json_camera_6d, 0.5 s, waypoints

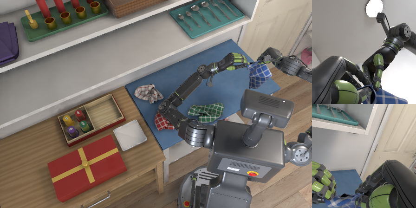R 531 -219 1308, -27 22 94, 19 -94 27, 0, tips 15 38 126, 22 52 126, 4 53 126, -12 47 122, -28 49 109. L 466 -203 1331, 99 10 1, -6 54 84, 0, tips 17 -48 123, 21 -63 125, 3 -49 126, -12 -51 121, -28 -53 110. Base. Camera 2206, -4 -54 -84
{"right": {"position": [0.531, -0.219, 1.308], "rotation": [-0.943, -0.252, -0.218, 0.189, -0.943, 0.273], "gripper": 0.000, "thumb": [0.015, 0.038, 0.126], "index": [0.022, 0.052, 0.126], "middle": [0.004, 0.053, 0.126], "ring": [-0.012, 0.047, 0.122], "little": [-0.028, 0.049, 0.109]}, "left": {"position": [0.466, -0.203, 1.331], "rotation": [-0.082, 0.835, -0.545, -0.063, 0.541, 0.839], "gripper": 0.000, "thumb": [0.017, -0.048, 0.123], "index": [0.021, -0.063, 0.125], "middle": [0.003, -0.049, 0.126], "ring": [-0.012, -0.051, 0.121], "little": [-0.028, -0.053, 0.110]}, "base": [0.000, 0.000, 0.000]}

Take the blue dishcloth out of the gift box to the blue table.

{"right": {"position": [0.532, -0.219, 1.306], "rotation": [-0.943, -0.251, -0.217, 0.188, -0.944, 0.271], "gripper": 0.000, "thumb": [0.017, 0.056, 0.120], "index": [0.021, 0.042, 0.123], "middle": [0.004, 0.048, 0.124], "ring": [-0.012, 0.048, 0.122], "little": [-0.028, 0.050, 0.109]}, "left": {"position": [0.466, -0.202, 1.330], "rotation": [-0.080, 0.835, -0.544, -0.062, 0.541, 0.839], "gripper": 0.000, "thumb": [0.016, -0.054, 0.120], "index": [0.021, -0.060, 0.124], "middle": [0.004, -0.044, 0.123], "ring": [-0.012, -0.051, 0.121], "little": [-0.028, -0.053, 0.110]}, "base": [0.039, -0.054, -0.159]}
